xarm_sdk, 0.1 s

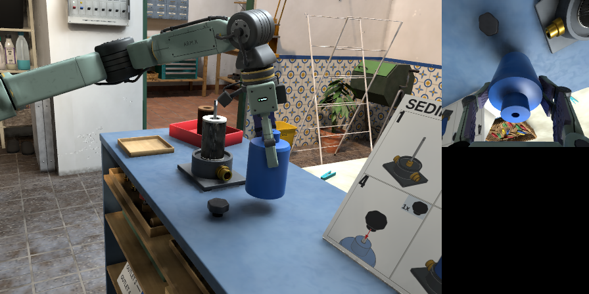R 678 -472 120, 17 -18 -97, 72 69 0, 83. Base. Camera 77 -919 371, 68 66 -32, 71 -70 7
arm.set_servo_cartesian([678.4, -471.7, 119.8, -180.0, 14.4, 133.8])
arm.set_gripper_position(591)
base.move(0.0, 0.0, 0.0)

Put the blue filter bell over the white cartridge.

arm.set_servo_cartesian([678.2, -467.5, 171.7, -180.0, 14.4, 134.3])
arm.set_gripper_position(504)
